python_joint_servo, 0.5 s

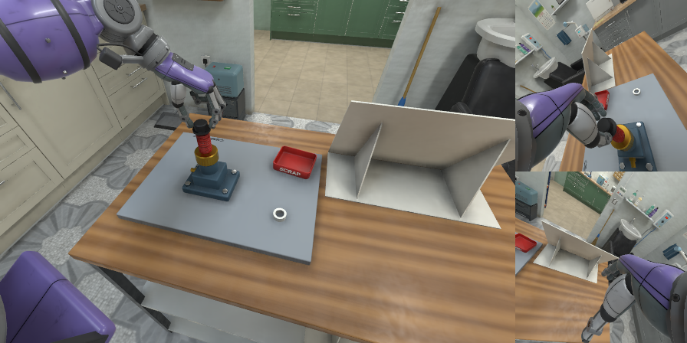R joints 115 57 -46 127 -100 110 -119, 428 -202 1181, 0 0 -100, 100 0 0, 96, tips 15 -12 123, 21 106 124, 4 106 125, -13 107 122. L joints 142 82 -113 95 119 -64 -46, 474 377 1022, 0 0 -100, -62 79 0, 32, tips 15 -24 125, 24 -70 125, 7 -71 125, -10 -40 66. Torso joints 426. Base. Head 31 45. Camera 158 42 1310, 61 37 -71, 52 -86 0
right.servo_j([2.011, 0.988, -0.800, 2.224, -1.745, 1.924, -2.075])
right.gripper.move(0.096)
right.move_thumb(0.015, -0.012, 0.123)
right.move_index(0.021, 0.106, 0.124)
right.move_middle(0.004, 0.106, 0.125)
right.move_ring(-0.013, 0.107, 0.122)
left.servo_j([2.473, 1.434, -1.977, 1.650, 2.078, -1.116, -0.802])
left.gripper.move(0.032)
left.move_thumb(0.015, -0.024, 0.125)
left.move_index(0.024, -0.070, 0.125)
left.move_middle(0.007, -0.071, 0.125)
left.move_ring(-0.010, -0.040, 0.066)
torso.move(0.426)
base.move(0.000, 0.000, 0.000)
head.move(0.544, 0.783)

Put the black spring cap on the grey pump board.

right.servo_j([2.012, 0.987, -0.800, 2.225, -1.745, 1.925, -2.074])
left.servo_j([2.477, 1.447, -1.975, 1.668, 2.053, -1.103, -0.757])
left.gripper.move(0.023)
left.move_thumb(0.015, -0.024, 0.124)
left.move_index(0.024, -0.065, 0.126)
left.move_middle(0.006, -0.061, 0.125)
